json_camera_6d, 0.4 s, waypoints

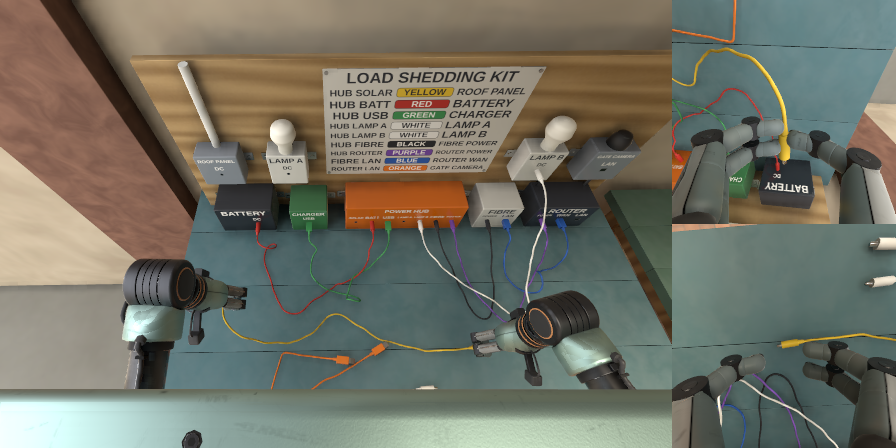R 342 264 704, 0 52 85, -100 0 0, 36, tips 0 -27 130, 12 26 131, -12 26 131. L -230 159 687, 6 32 94, -100 3 6, 3, tips 0 11 128, 12 -8 130, -12 -10 130. Base. Head 0 58. Camera 817, 0 -52 -85
{"right": {"position": [0.342, 0.264, 0.704], "rotation": [-0.001, 0.854, -0.521, -1.000, 0.000, 0.002], "gripper": 0.036, "thumb": [0.000, -0.027, 0.130], "index": [0.012, 0.026, 0.131], "middle": [-0.012, 0.026, 0.131]}, "left": {"position": [-0.230, 0.159, 0.687], "rotation": [0.005, 0.946, -0.326, -0.998, 0.025, 0.059], "gripper": 0.003, "thumb": [0.000, 0.011, 0.128], "index": [0.012, -0.008, 0.130], "middle": [-0.012, -0.010, 0.130]}, "base": [0.000, 0.000, 0.000], "head": [0.001, 1.020]}

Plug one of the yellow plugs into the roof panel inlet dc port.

{"right": {"position": [0.340, 0.263, 0.704], "rotation": [-0.001, 0.854, -0.521, -1.000, 0.000, 0.003], "gripper": 0.036, "thumb": [0.000, -0.028, 0.131], "index": [0.012, 0.027, 0.131], "middle": [-0.012, 0.026, 0.131]}, "left": {"position": [-0.263, 0.023, 0.749], "rotation": [0.008, 0.925, -0.379, -1.000, 0.010, 0.003], "gripper": 0.000, "thumb": [0.000, -0.007, 0.115], "index": [0.012, 0.007, 0.120], "middle": [-0.012, 0.007, 0.120]}, "base": [0.000, 0.000, 0.000], "head": [-0.001, 1.018]}
